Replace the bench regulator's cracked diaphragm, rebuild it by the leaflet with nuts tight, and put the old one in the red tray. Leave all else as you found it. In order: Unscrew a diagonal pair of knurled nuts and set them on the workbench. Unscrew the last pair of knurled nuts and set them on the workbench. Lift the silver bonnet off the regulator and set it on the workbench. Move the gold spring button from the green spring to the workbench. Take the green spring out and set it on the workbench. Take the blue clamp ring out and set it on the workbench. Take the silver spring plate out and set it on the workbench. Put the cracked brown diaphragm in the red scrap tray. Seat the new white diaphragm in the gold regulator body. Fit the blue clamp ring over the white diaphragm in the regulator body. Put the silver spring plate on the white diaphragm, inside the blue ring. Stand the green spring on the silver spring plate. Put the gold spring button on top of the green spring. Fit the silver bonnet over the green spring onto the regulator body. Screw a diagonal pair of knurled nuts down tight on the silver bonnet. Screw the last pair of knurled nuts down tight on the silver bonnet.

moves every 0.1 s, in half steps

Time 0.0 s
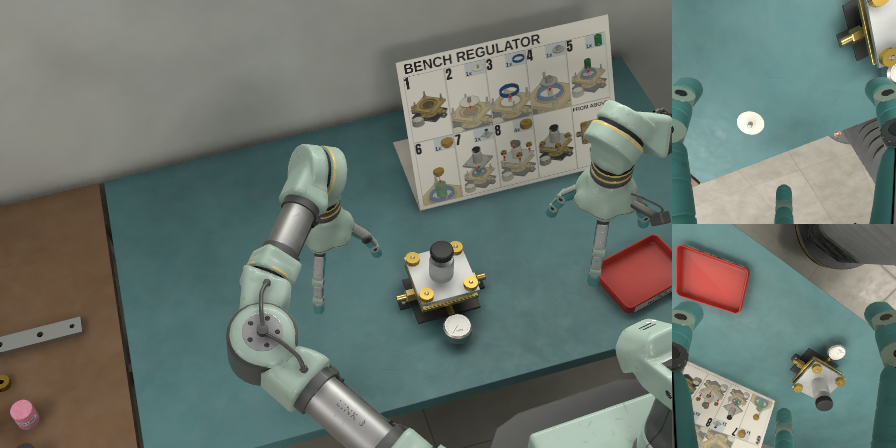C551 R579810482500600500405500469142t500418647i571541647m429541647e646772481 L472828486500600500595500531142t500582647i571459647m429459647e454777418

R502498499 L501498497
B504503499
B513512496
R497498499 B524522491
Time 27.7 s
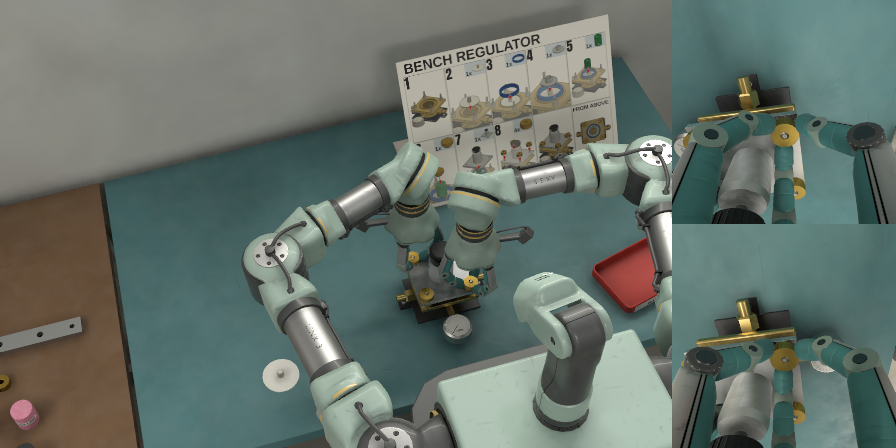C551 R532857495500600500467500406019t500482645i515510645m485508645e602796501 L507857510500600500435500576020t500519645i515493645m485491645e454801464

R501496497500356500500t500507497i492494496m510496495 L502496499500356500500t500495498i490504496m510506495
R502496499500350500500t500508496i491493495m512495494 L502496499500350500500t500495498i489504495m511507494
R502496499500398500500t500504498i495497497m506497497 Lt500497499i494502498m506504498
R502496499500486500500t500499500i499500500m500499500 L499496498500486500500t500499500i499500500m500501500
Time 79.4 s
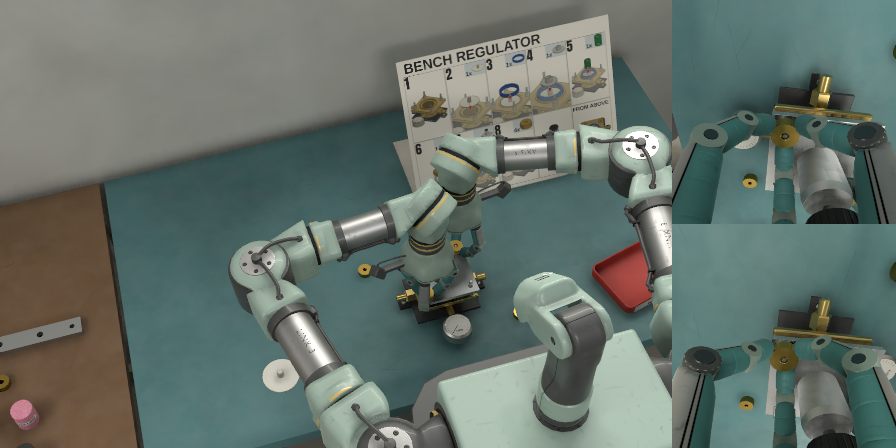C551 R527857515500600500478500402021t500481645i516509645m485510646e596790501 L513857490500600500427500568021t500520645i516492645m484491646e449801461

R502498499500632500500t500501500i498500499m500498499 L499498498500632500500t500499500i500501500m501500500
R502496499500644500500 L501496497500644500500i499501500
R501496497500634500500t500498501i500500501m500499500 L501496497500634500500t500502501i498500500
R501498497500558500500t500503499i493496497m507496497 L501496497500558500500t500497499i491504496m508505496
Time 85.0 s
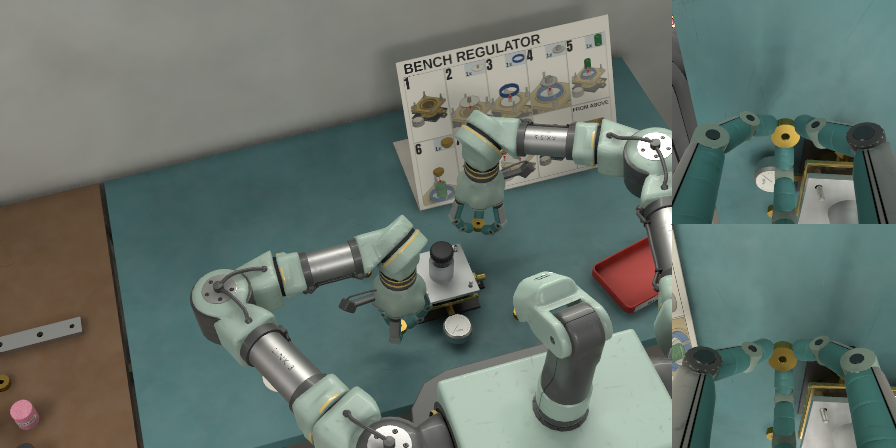C551 R539862531500600499480500402018t500482645i515508645m486508645e602792501 L499862475500600500425500566018t500518645i515493645m485492645e435804451

R523550523503514501500 L478548472500514500500
R512532511501512502500 L489532484498512501500
hold
hold
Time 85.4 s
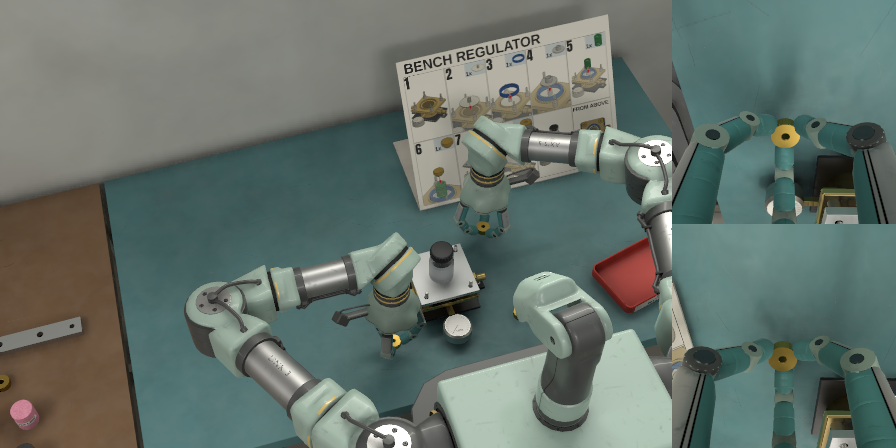C551 R542868533500600500474500403018t500482645i515508645m486508645e604796501 L497868473500600500429500571018t500518645i514493645m485492645e432808448

hold
hold
R502510496 L502510499
R502524496 L502524499502500499500
R502534496 L502534499t500492496i485505492m515508491
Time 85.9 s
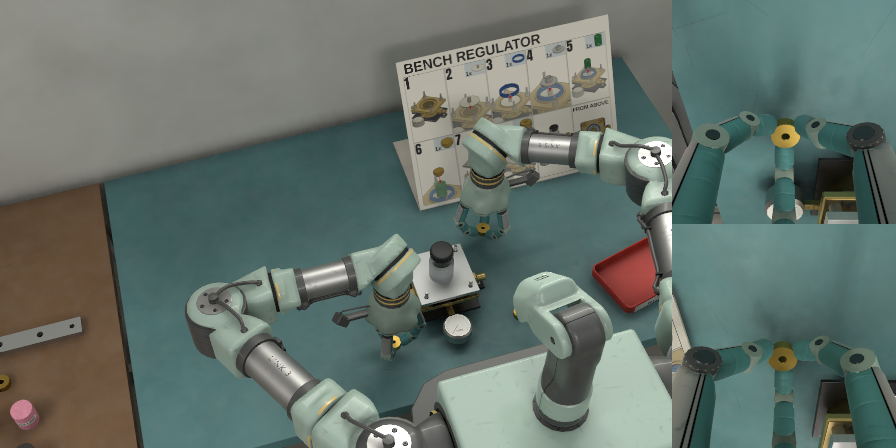C551 R542870533500600500474500403018t500482645i515508645m486508645e604798501 L497869473500600500429500571018t500518645i514493645m485492645e432809448

R502534499t500508497i490493495m509494496 L501534497t500494497i488504494m512506494
R500524500t500503499i497498499m503498499 L501524497t500498499i496501498m504502498
R502514499t500499500i501500500m499500500 Lt500501500i501500500m499500500
Rt500498500i502501500m499501500 L502504499t500502500i502499500m498499500
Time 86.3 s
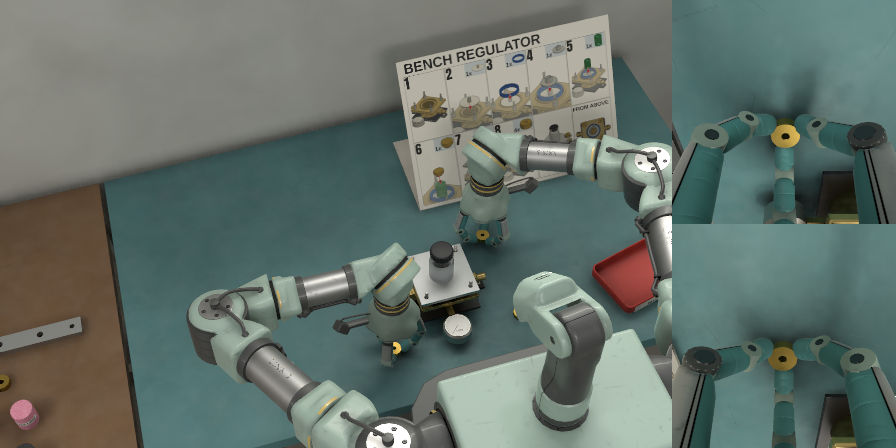C551 R542875533500600500474500403020t500480645i516509645m485509645e603801501 L497874473500600500429500571021t500519645i515492645m484491645e432812447

Rt500497499i502501499m498501499 Lt500503500i502499500m498499500
R501498497t500498500
Ri501501500 Lt500501500i501499500m499499500
Ri502501501m498501501 L501494497t500501501i503497501m497498501
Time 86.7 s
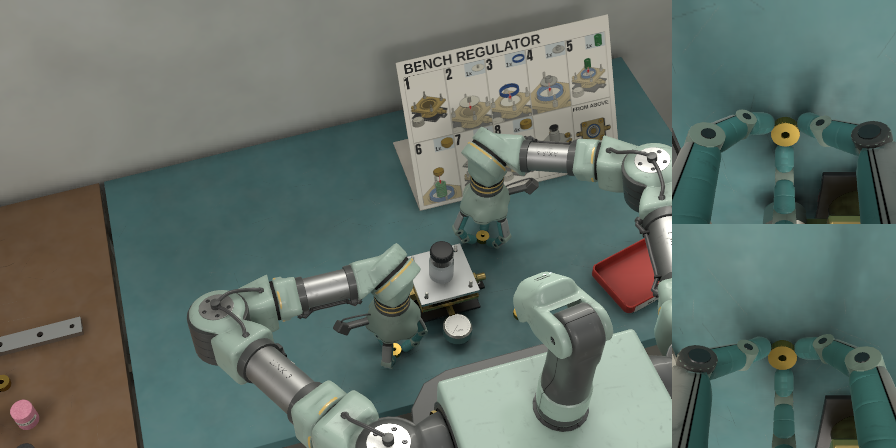C551 R542875533500600500474500403025t500478645i517510645m483510644e603801501 L497875473500600500429500571026t500522645i517491645m482490646e432812447

L501488497t500502501i504497501
L501478497m497498501
Ri501501500m499501500 L502468499t500504501i505497501m496497501
L503452501
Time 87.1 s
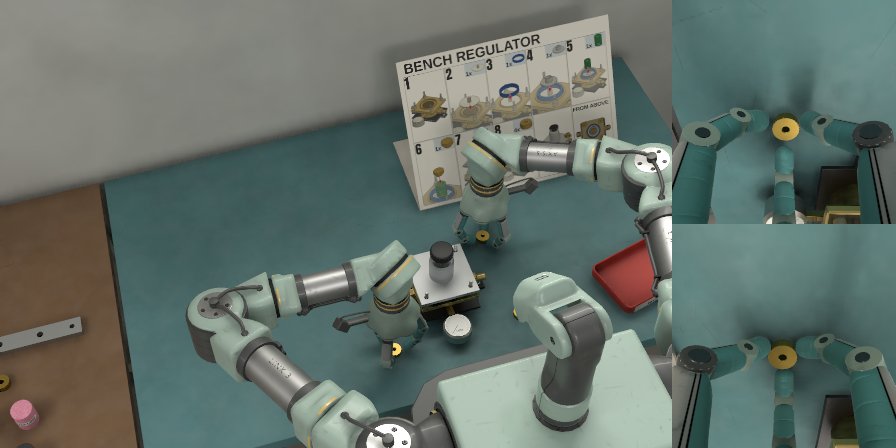C551 R542875533500600500474500403027t500478645i518510645m482510645e603801501 L497872473500600500429500571035t500525646i522488646m478487647e432811447

Ri501501500 L504434502t500505500i504497500m496497500
L508410509t500504500i504497500m496498500
L514388517t500503500
L527378532t500505500i504497500m496498500
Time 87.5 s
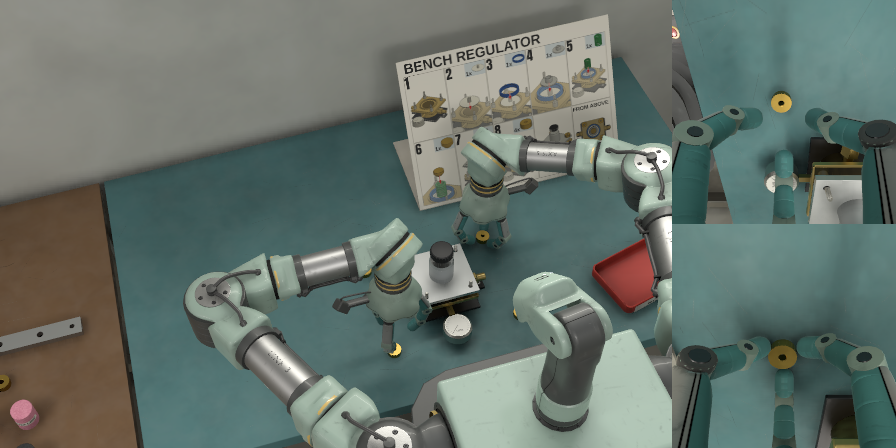C551 R542875533500600500474500403028t500478645i519511645m481511645e603801501 L498858475500600500429500571044t500530646i526485647m474485647e433803449

L539376546i503498500m496498500
L550386562t500505500i504498500m495497500
L560400576m497498500
L570420588i502499500
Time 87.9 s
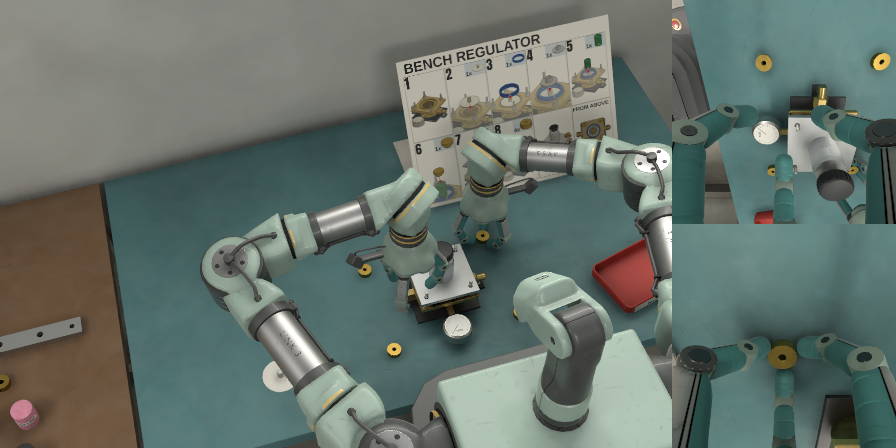C551 R542875533500600500474500403028t500478645i519511645m481511645e603801501 L506840485500600500429500571054t500535646i530483647m469482647e441790456

L575440594
L573466591
L563490580
L545508559
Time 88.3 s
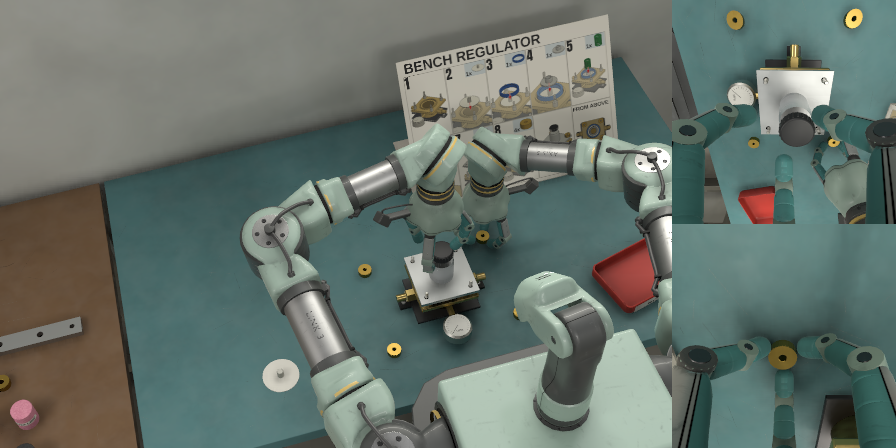C551 R542875533500600500474500403028t500478645i519511645m481511645e603801501 L517835499500600499429500571055t500536646i531482647m469482647e455783464

L528516534
L513514515
Rt500499500i500499500
hold
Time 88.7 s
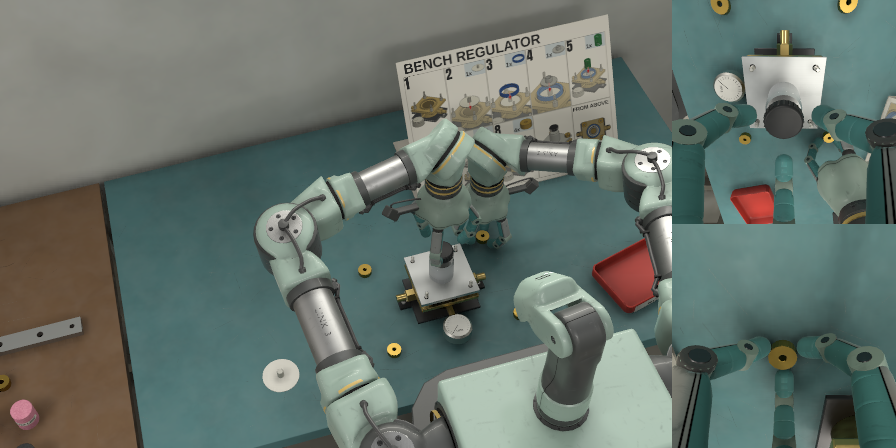C551 R542875533500600500474500403028t500478645i519511645m481511645e603801501 L520837503500600500429500571055t500536646i531482647m469482647e460784466

hold
hold
L501506497500502500500
R501496497 L501518497
L501540497
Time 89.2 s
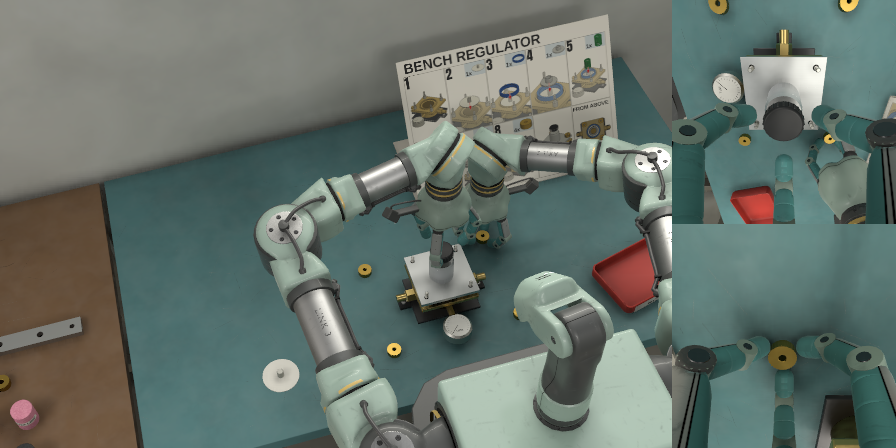C551 R542875533500600500474500403028t500477645i519510645m481511645e603801501 L520839503500600500430500571055t500536646i531482647m469482647e460785466

R501494497i500501500 L501556497
L499562498
Rt500499501i502501501m498501501 L499558498t500496500i496502500m504502500
R501494497t500498501i502501501 L499544498t500489500i490505500m509506500
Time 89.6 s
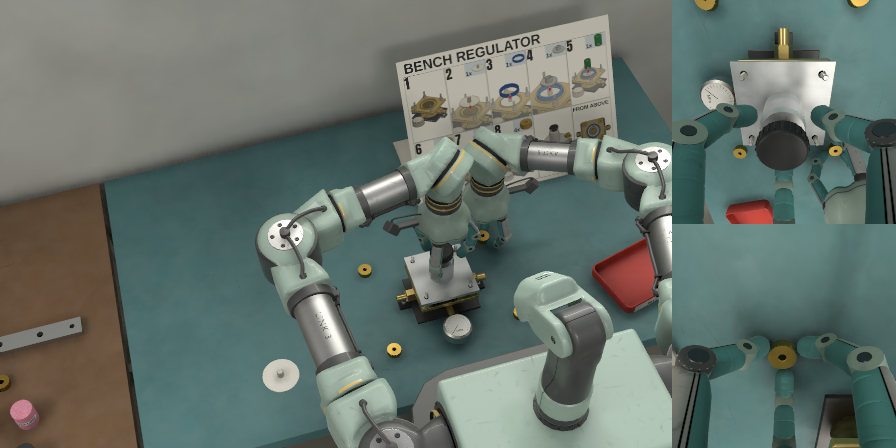C551 R542874533500600500474500403030t500477646i520511645m481511646e603801501 L520849503500600500430500571051t500533646i529483647m471483647e460792467

Ri502501501m498501501 L499530496t500497499i495503498m506503498
R501494497m498501501 Lt500499500i498501500m502501500
R499494498i501501501 L501506497t500498500i497502499m503502499
R499492498 Lt500491498i490506497m510506497
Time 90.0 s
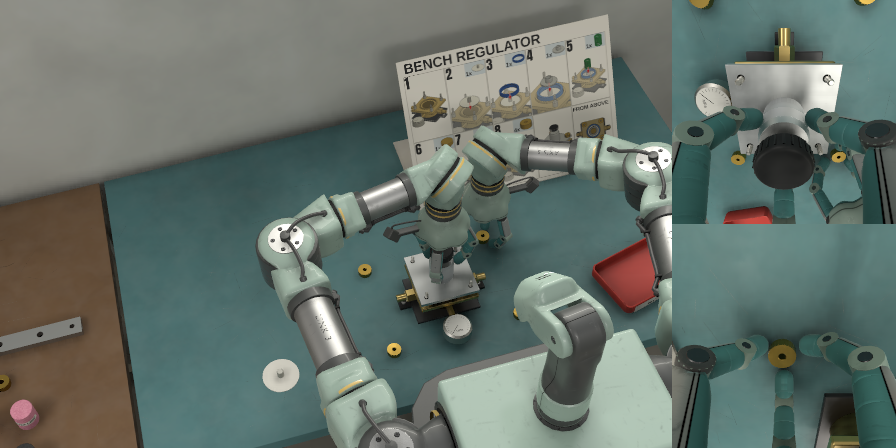C551 R542874533500600500474500403033t500476646i521512647m479512647e604800501 L520852503500600500430500571041t500529646i525486646m476486646e459794467

R499492498 Lt500486495i483510493m517510493
R501490497 Lt500486495i482511492m518510492
R501490497 Li482510492
R501490497 L499492498
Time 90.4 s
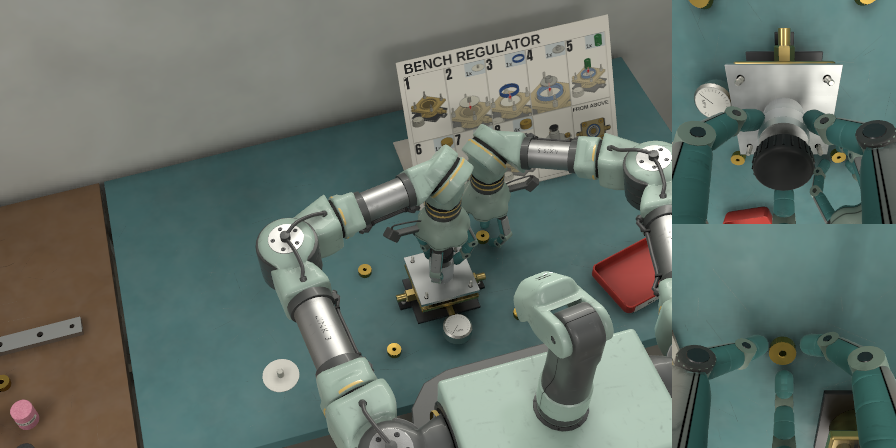C551 R542873533500600500474500403033t500476646i522512647m479513647e604800501 L520852503500600500430500571038t500527646i524486646m477487646e459794467

R501490497 L501484497
R501490497 L501470497
R501488497 L501454497
R501488497 L501436497
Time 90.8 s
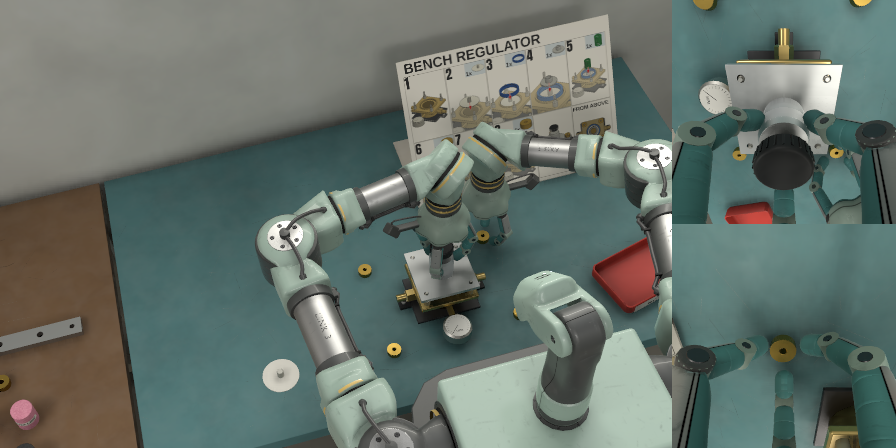C551 R542872533500600500474500403033t500476646i522512647m479513647e604799501 L520848503500600500430500571038t500527646i524486646m477487646e460792467

R499486496t500497501i502501500m497501500 L498426497
R497470492 L481430496
R493448486t500496501i503502500m497502500 L457446498
R478420469t500498500 L420468500
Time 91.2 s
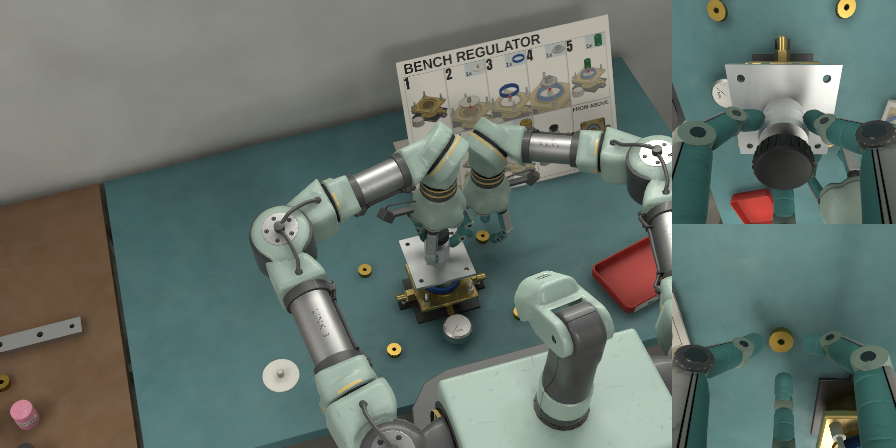C551 R541867532500600500474500403040t500472647i524514647m476514647e604797501 L517838503500600500430500571038t500527646i524486646m477487646e458785465

R465404449 L388486500
R448402429 L365500498
R438408414 L355508498
R431420404 L354518499e410522441
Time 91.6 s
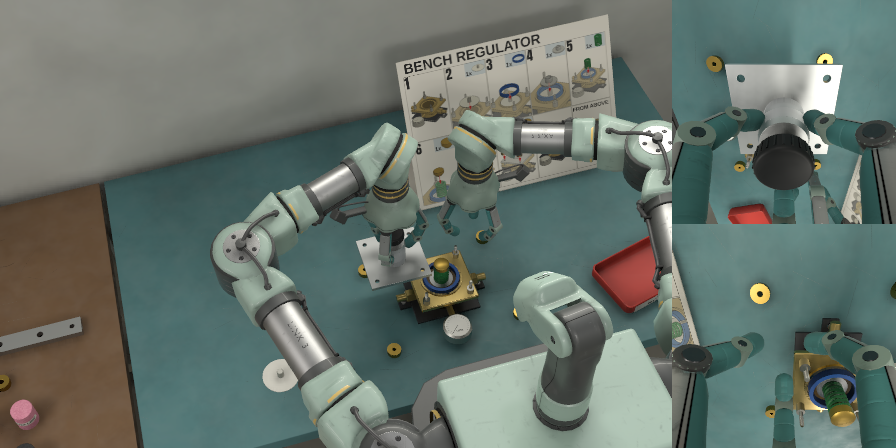C551 R533852522500600501474500403041t500472647i525514647m475515647e602787501 L496839503500600500430500571038t500527646i524486646m477487646e445784458

R429432398499502498500 L354526499e417526440
R433446403 L356534500e426530442
R441462412 L357540501e433526442
R456478433 L362550501e445526448
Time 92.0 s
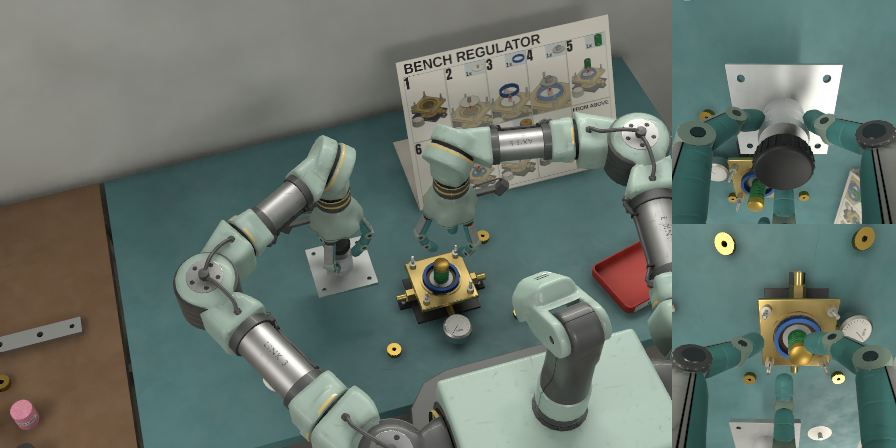C551 R523844507500600500473500404041t500472647i525514647m475515647e593781500 L472845504501600500430500571038t500527646i524486646m477487646e432788448

R473490453 L371558499e451530451
R486498473 L391566500501498502500
R496498488 L414568499
L446560499
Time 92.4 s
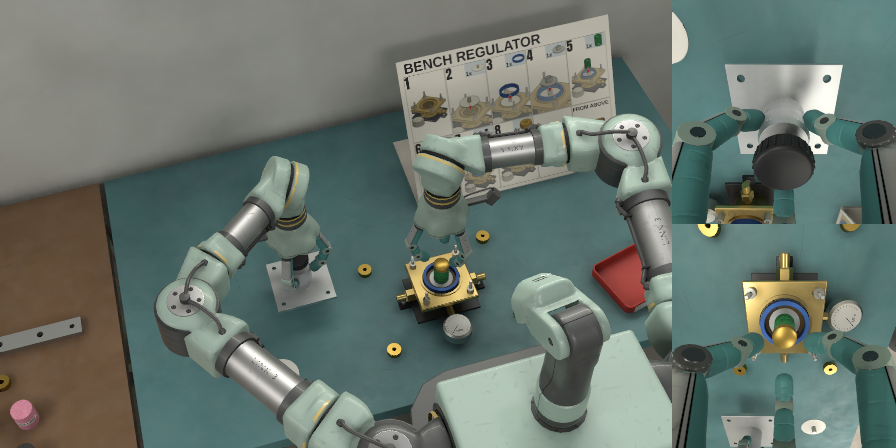C551 R520843503501600500473500404041t500472647i525514647m475515647e590781499 L455856504500600500430500571038t500527646i524486646m477487646e424793440

L472546498
L489526498
L499510498
hold
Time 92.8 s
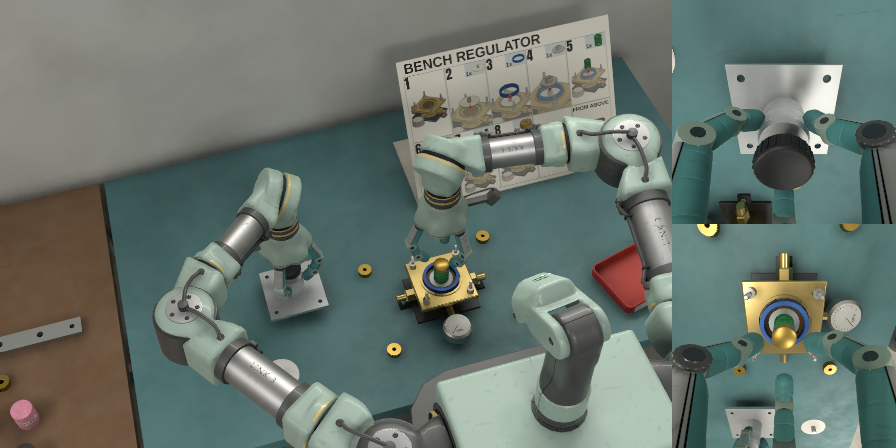C551 R520843503500600500473500404041t500472647i525514647m475515647e590781499 L452861504500600500429500571038t500527646i524486646m477487646e423797439

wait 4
R503498498 L506494498
hold
hold
R504498499
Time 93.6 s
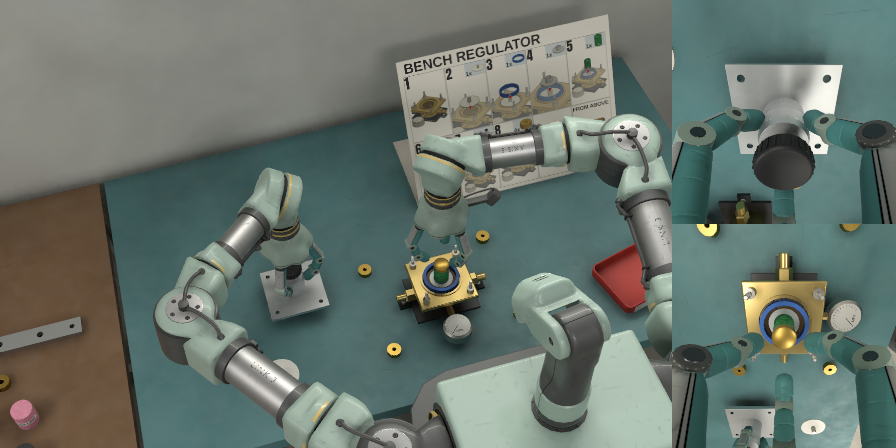C551 R520844503500600500473500404041t500472647i525514647m475515647e590781499 L452861504500600500429500571038t500527646i524486646m477487646e423797439

hold
hold
R503508498 L502506499
R503520498 L502520499
R503536498 L502530499
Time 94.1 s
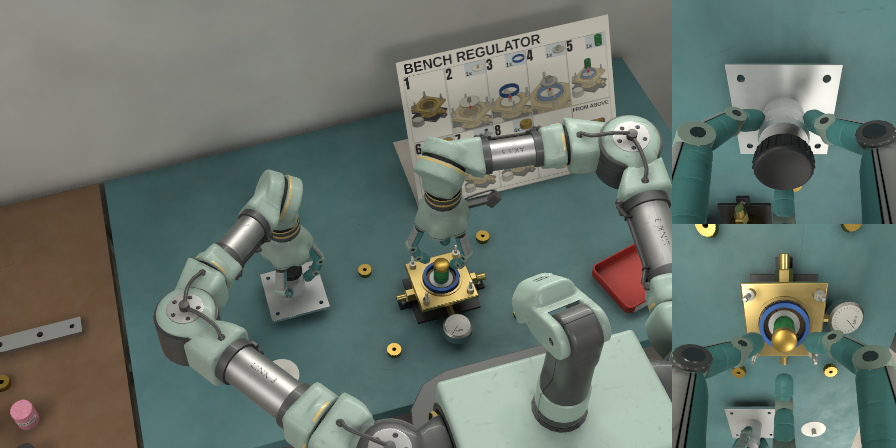C551 R520846503500600500473500404041t500472647i525514647m475515647e590782500 L452863504500600500429500571038t500527646i524486646m477487646e423798439

R502546499t500505500i496497500m504498500 L503534498t500490497i486507495m514507495
R503542498t500509500i493496500m508495500 L503524498t500497499i495502499m505502499
R503534498t500505499i494496498m506496498 Lt500501500i501500500m499500500
Rt500503500i497498500m503498500 Lt500502500i502499500m498499500
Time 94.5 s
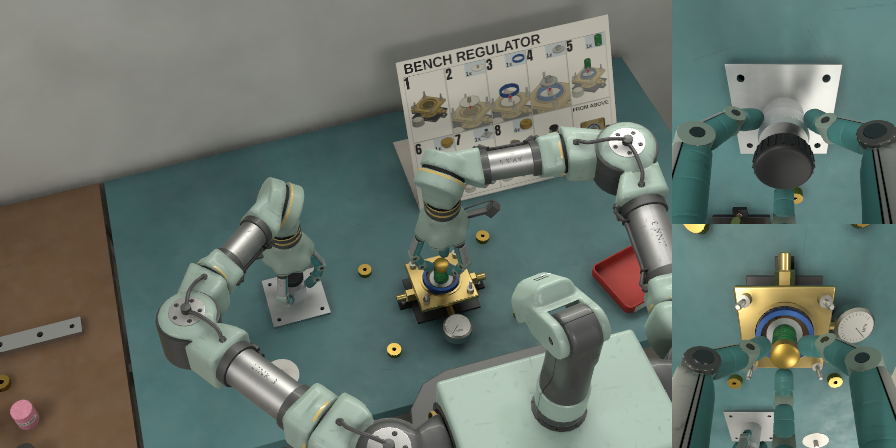C551 R520852503500600500474500404027t500478646i519511646m481511646e590787500 L453867504500600500429500571041t500529646i525486647m476486647e424801439

Rt500502499i498499499m502499499 Lt500503500i503499500m497499500
Rt500507498i492496497m508496497 Lt500504500i503498500m497498500
Rt500512495i486492493m515492493 Lt500505500i504498500m496497500
R502498499i486492493m514492493 L502492499i503498500m496498500
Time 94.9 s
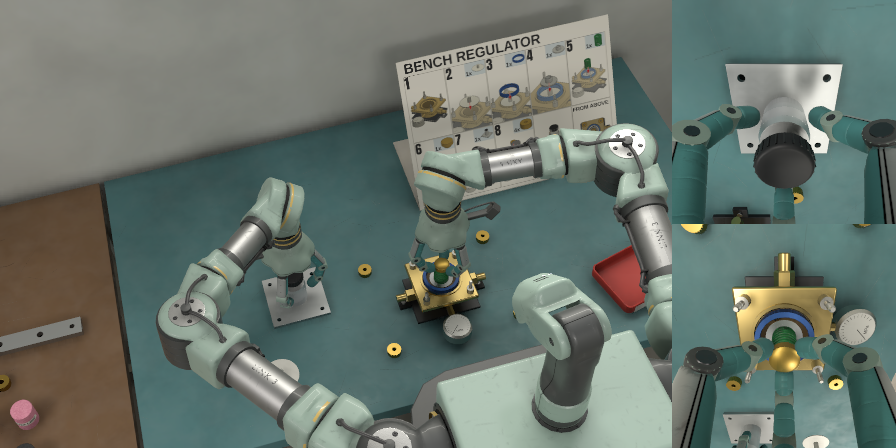C551 R520853503500600500473500404022t500481646i517510646m483510646e590788500 L453867504500600500429500571050t500534646i529484647m472484647e424801439

Ri486492493 L502484499
R501494497t500510495m513492493 L502468499
R502488496m514492493 L503452498
R503476498t500511495i486492492 L503434498
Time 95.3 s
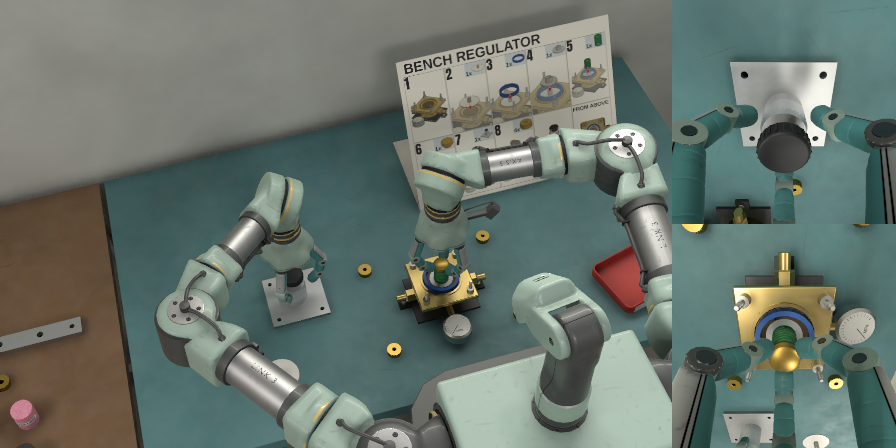C551 R520852503500600500473500404022t500482645i517510646m483510646e590788500 L452862504500600500429500571053t500535646i530483647m470483647e423799439

R504466499i485492492m515491492 L506422498t500497500i498501500m502501500
R516464506 L519426496t500496499i495503498m506503498
R533470516i485491492 L539436497t500497500i497502500m503502500
R559490532t500512495 L574450498i497501500m503501500
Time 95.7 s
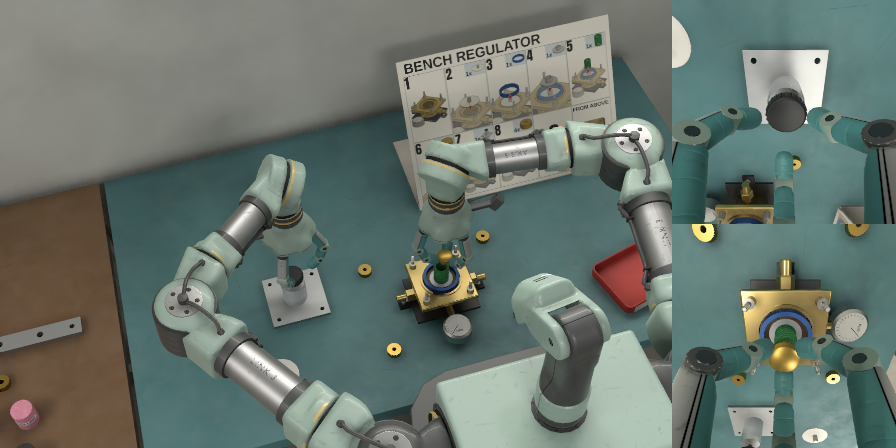C551 R522848504500600500474500404022t500481646i517509645m483509646e592784500 L456852504500600501429500571046t500531646i527485646m473485646e424792440

R582510545 L603458497t500494499i493504498m507504498
R602532556 L624464497t500499500i499500500m501501500
R610546560 L635470494t500495499i494504498m507504498
R611556559 L637474495t500502501i502499501m498499501
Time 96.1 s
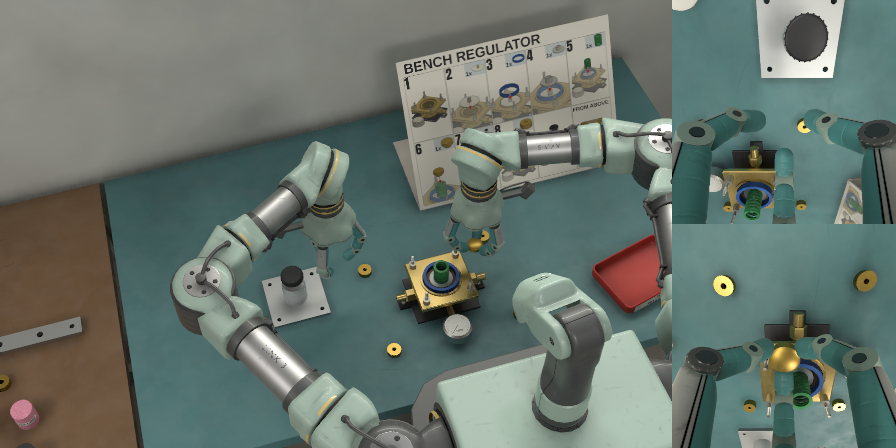C551 R538853513500600500473500404022t500482646i517509645m483509645e605786501 L475846504500600500429499571036t500527646i522487645m478488645e430789446

R608562557 L639478494t500496499i495503499m505503499
R593562550 L639482494t500501501i503498502m496498502
R577562541502498499500 L637486495499502498500m497498501
R553550527 L637492495
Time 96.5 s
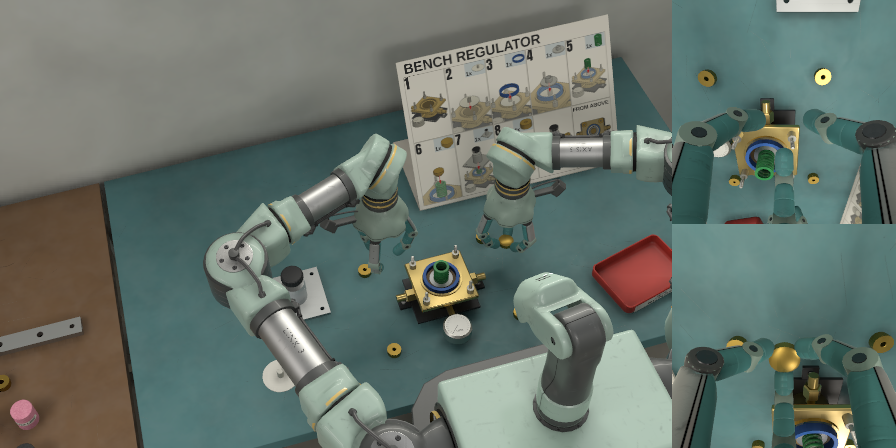C551 R552863521500600500474500403022t500482646i517509645m483509645e617792500 L497844503500600500430500571039t500528647i524486647m476486646e442788456

R532538514 L635496494t500501500
R513522505 L623502495
L604508496
L574514495
